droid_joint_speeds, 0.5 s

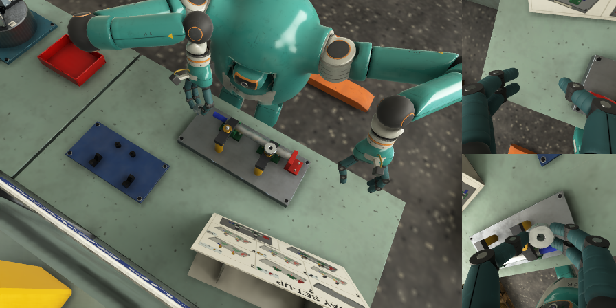R joints 110 61 -45 139 101 -100 -133, 351 -91 1032, 28 14 -95, -51 -82 -27, 26, tips 0 -20 144, 12 23 146, -12 23 146. L joints 100 117 -57 132 -82 86 -43, 398 396 1035, 32 16 -93, 9 -99 -14, 55, tips 0 37 146, 12 -36 147, -12 -35 146. Torso joints 410. Camera 803 106 1766, -43 -7 -90, -36 93 9

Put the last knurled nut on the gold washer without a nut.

[0.25, -0.69, -0.44, -0.65, 0.22, -0.05, -0.27, 0.91, 0.000, 0.000, 0.000, 0.000, 0.000, 0.000, 0.000, 0.000, 0.000, 0.00, -0.01, 0.00, 0.00, 0.00, 0.01, 0.01, 0.56, 0.000, 0.000, 0.000, 0.000, 0.000, 0.000, 0.000, 0.000, 0.000, 0.000]
